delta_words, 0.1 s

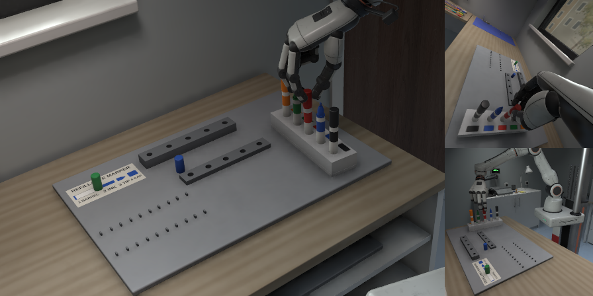R 122 703 1215, -10 99 -2, -99 -10 -4, 7, tips 22 54 176, 34 82 177, 8 82 177, -14 59 81, -31 59 74. Base. Camera 858, -5 56 82, 100 9 0

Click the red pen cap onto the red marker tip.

R down 9 near 2 tipaway 0 close 7t503524491i497489496m500489495r499502499l500501499 B500500500
